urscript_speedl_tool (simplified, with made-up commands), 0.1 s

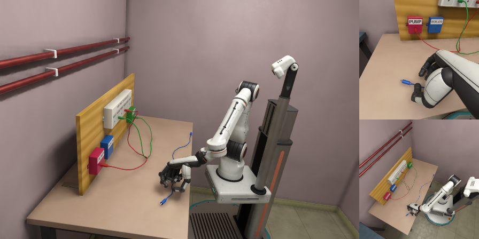R 39 716 928, -25 86 -45, -86 1 52, 13, tips 24 42 154, 25 91 157, 9 62 106, -14 57 94, -30 56 85. Base. Camera 757, 4 37 93, 99 -12 0

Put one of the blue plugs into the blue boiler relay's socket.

speedl(in_tool([0.036, 0.003, 0.062, 0.00, 0.00, 0.00]), a=5)
rq_move(231)
set_thumb([0.000, 0.000, 0.000])
set_index([0.000, 0.000, 0.000])
set_middle([0.000, 0.000, 0.000])
set_ring([0.000, 0.000, 0.000])
set_little([0.000, 0.000, 0.000])
set_base([0.000, 0.000, 0.00])
